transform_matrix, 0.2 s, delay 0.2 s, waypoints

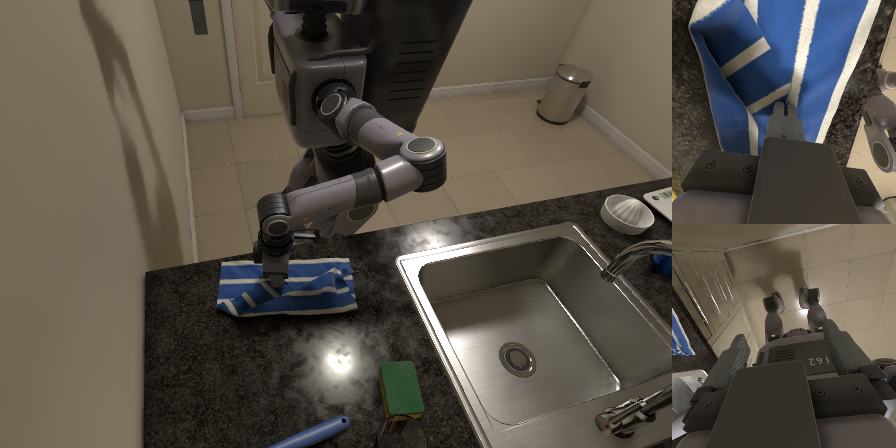R 341 23 1274, 0 0 -100, 0 -100 0, 94. L 269 540 926, 1 0 -100, -25 -97 0, 3. Camera 346 1049 1677, -24 -63 -74, -96 28 7
right matrix: 1.000 0.000 0.001 0.341 0.000 -1.000 0.000 0.023 0.001 0.000 -1.000 1.274; gripper: 0.094
left matrix: 0.968 -0.253 0.007 0.269 -0.252 -0.968 -0.003 0.540 0.008 0.002 -1.000 0.926; gripper: 0.003

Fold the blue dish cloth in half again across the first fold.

left matrix: 0.997 0.074 0.014 0.295 0.074 -0.997 -0.007 0.521 0.014 0.008 -1.000 0.958; gripper: 0.004
